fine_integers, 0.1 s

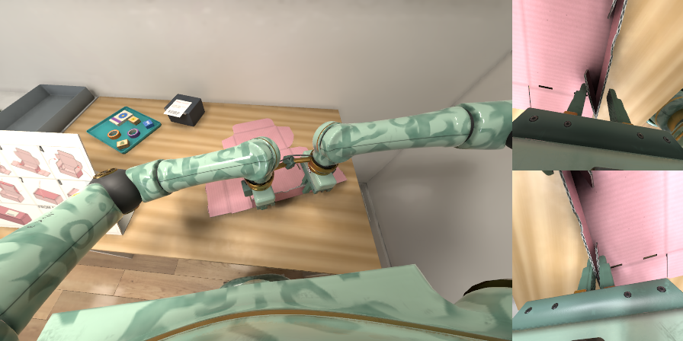R 397 -190 51, 0 7 -100, 99 11 1, 8. L 374 -48 50, 0 -7 -100, -99 -14 1, 36. Base. Head -6 57. Camera 166 -9 529, 55 -6 -83, -11 -99 0
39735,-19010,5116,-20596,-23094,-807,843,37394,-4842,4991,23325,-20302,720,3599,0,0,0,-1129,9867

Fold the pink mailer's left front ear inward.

41036,-20729,8306,-20922,-22998,-556,4842,38154,-2497,8287,23758,-19981,452,6218,0,-1,0,-1129,9867
